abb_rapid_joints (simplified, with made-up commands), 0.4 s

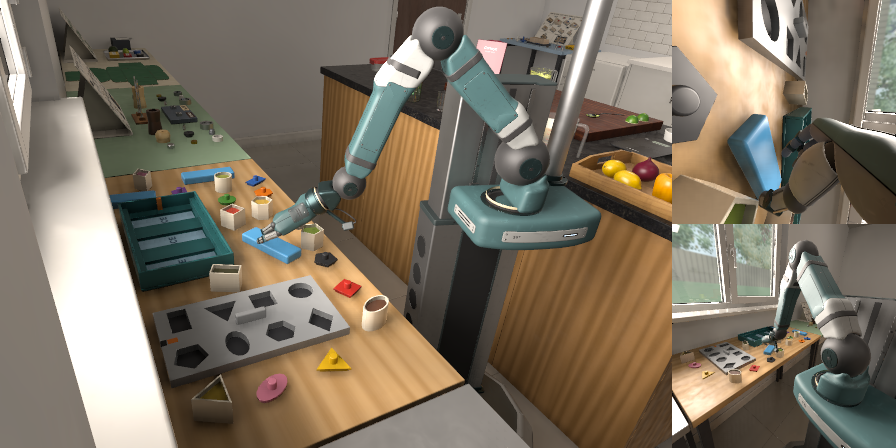R joints 99 36 125 -37 -59, -44 -548 40, -58 -40 -71, 57 -82 0, 37, tips 15 11 124, 15 82 125, 6 43 75. Torso joints 635. Base. Camera 979 -616 643, -86 19 -48, 18 98 5
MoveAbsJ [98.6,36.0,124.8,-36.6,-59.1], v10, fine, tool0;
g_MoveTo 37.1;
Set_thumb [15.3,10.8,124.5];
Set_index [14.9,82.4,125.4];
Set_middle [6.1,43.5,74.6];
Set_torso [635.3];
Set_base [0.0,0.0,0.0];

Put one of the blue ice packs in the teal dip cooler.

MoveAbsJ [98.6,39.5,124.0,-39.3,-59.1], v60, fine, tool0;
g_MoveTo 16.4;
Set_thumb [15.6,21.6,124.0];
Set_index [15.6,71.7,124.9];
Set_middle [6.1,43.5,72.7];
